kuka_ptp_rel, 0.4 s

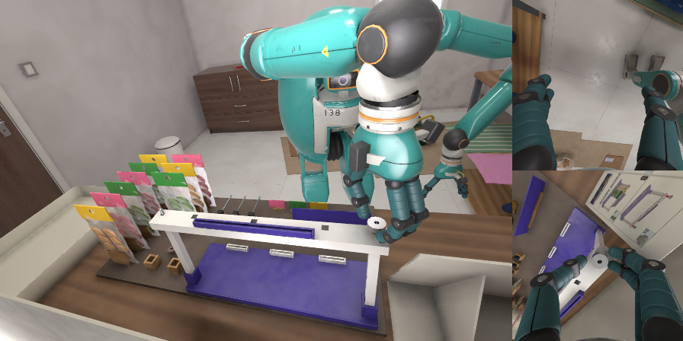R joints 105 24 -72 32 91 -96 7, 630 -97 1019, 0 -1 -100, 92 40 -1, 30, tips 0 -24 145, 12 23 146, -12 23 147. L joints 26 75 -91 116 -161 42 -7, 117 364 589, 0 0 -100, -1 -100 0, 126, tips 0 75 145, 12 -74 147, -12 -74 147. Torso joints 473. Base. Camera 909 -218 1298, -85 -10 -52, -1 98 -18

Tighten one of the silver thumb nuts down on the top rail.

R: PTP_REL {A1 0.70, A2 1.11, A3 -2.06, A4 1.54, A5 2.08, A6 0.92, A7 -45.53}
R: GRIP(30.2)
L: PTP_REL {A1 0.04, A2 0.22, A3 0.15, A4 0.31, A5 -0.20, A6 0.11, A7 0.14}
SET_torso({t1 -1.1})
